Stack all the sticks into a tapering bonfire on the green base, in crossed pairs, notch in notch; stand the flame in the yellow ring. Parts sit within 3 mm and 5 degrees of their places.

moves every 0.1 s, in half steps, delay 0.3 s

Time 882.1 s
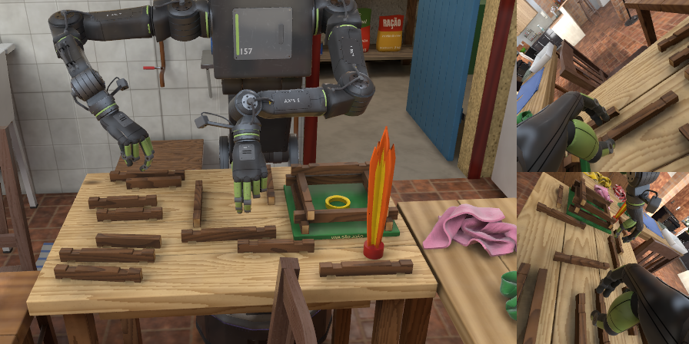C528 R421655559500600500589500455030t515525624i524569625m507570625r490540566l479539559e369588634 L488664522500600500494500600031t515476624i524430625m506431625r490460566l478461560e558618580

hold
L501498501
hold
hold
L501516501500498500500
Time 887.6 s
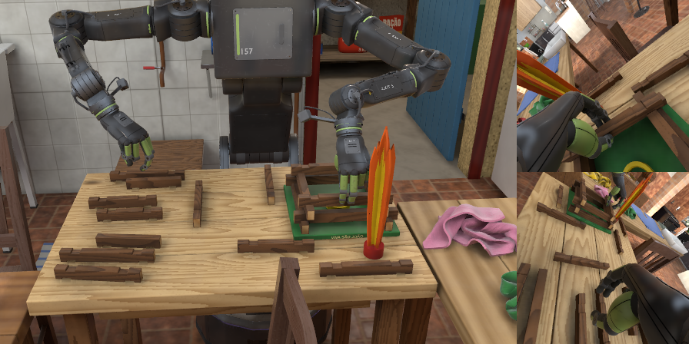C528 R421655560500600500589500455030t515525624i524569625m507570625r490540566l479539559e369588634 L548662528500600500494500600016t515468624i524438625m506437625r490458556l478458551e610609598

R500478492500514500500 L505456507r500501507l501502506
R497476476500522500500 L526448528l500501503
R495480461500528500500 L547446550r500500503
R496488445499534501500 L565438556r500500502l500500502
R495498437499536501500 L575434548r500500502
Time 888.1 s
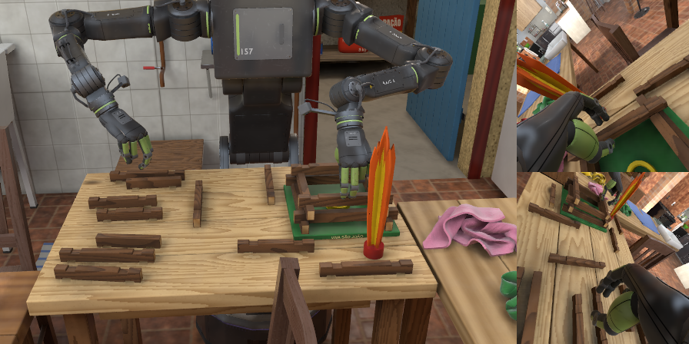C528 R420653558500600500586500449030t515525624i524569625m507570625r490540566l479539559e369588634 L549656529500600500494500600030t515476624i524431625m506430625r490460561l478460555e610607598

R495506431500536500500e510508453 L584434532501500501500r500500502
R492514428500536500500 L589436515r500500502l501500502
R492518425499536501500 L590440492
R492524428499536501500 L589448472
R490526427499536501500 L578462457e509478514
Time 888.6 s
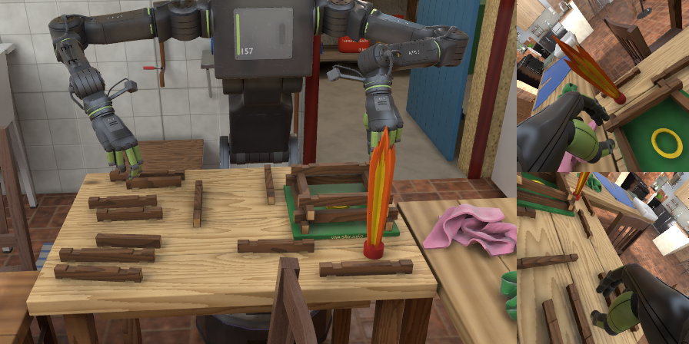C528 R419652541500600500565500424030t515525624i524569625m507570625r490540566l479539559e371590626 L568639540500600499494501600030t515476624i524431625m506430625r490460565l478461558e625598613

R492530428500536500500 L565476454
R492534431500536500500 L550488465
R491534433499536501500 L536494478
R491534435499536501500 L518496492
R492532440497536500500
